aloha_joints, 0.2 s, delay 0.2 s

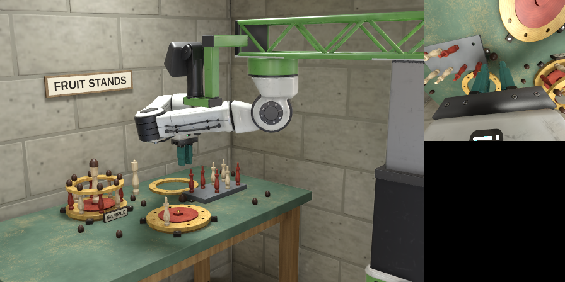R joints -34 81 85 90 -81 -95 -55, 818 -114 168, -1 0 -100, 0 100 0, 25. Torso joints 476. Base. Camera -462 1088 625, 67 -71 -21, -73 -69 -1
[-0.588, 1.410, 1.485, 1.570, -1.415, -1.661, -0.966, 0.27, 0.476, 0.000, 0.000, 0.000]

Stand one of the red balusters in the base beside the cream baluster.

[-0.382, 1.395, 1.465, 1.322, -1.376, -1.629, -0.922, 0.27, 0.476, 0.000, 0.000, 0.000]
